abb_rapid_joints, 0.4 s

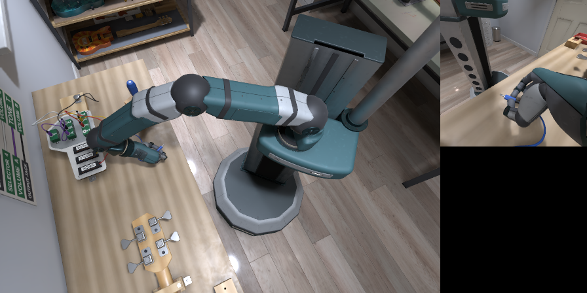R joints 65 64 67 90 -125, 224 -440 832, -56 3 -83, 28 95 -16, 1, tips 19 34 107, 19 54 109, 7 45 62. Torso joints 620. Base. Camera 521 -112 1712, -41 -12 -90, -36 93 3
MoveAbsJ [65.0,64.2,66.5,90.1,-124.7], vmax, fine, tool0;
g_MoveTo 0.9;
Set_thumb [19.2,33.7,106.5];
Set_index [18.8,53.6,108.9];
Set_middle [6.6,45.4,62.4];
Set_torso [620.1];
Set_base [0.0,0.0,0.0];

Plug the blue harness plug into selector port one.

MoveAbsJ [66.4,57.1,71.4,76.9,-118.3], vmax, fine, tool0;
g_MoveTo 0.0;
Set_thumb [19.8,37.9,102.6];
Set_index [21.1,42.7,101.9];
Set_middle [6.6,45.5,62.3];
